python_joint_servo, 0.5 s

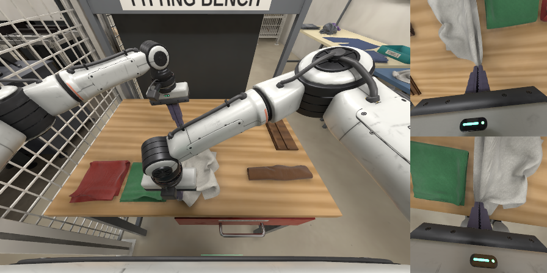R joints 98 -6 -110 103 89 -69 109, 306 89 899, 6 2 -100, 0 -100 -2, 3. L joints 86 24 -81 75 87 -89 -129, 558 103 987, 4 -12 -99, 0 99 -12, 2. Torso joints 408. Base. Head 0 49. Camera 148 0 1374, 66 0 -75, 0 -100 0
right.servo_j([1.704, -0.111, -1.913, 1.798, 1.555, -1.200, 1.897])
right.gripper.move(0.003)
left.servo_j([1.498, 0.418, -1.412, 1.303, 1.516, -1.560, -2.260])
left.gripper.move(0.002)
torso.move(0.408)
base.move(0.000, 0.000, 0.000)
head.move(-0.001, 0.850)

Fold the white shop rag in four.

right.servo_j([1.680, -0.156, -1.936, 1.740, 1.555, -1.194, 1.886])
left.servo_j([1.483, 0.439, -1.422, 1.317, 1.505, -1.549, -2.267])
torso.move(0.407)
head.move(-0.001, 0.849)
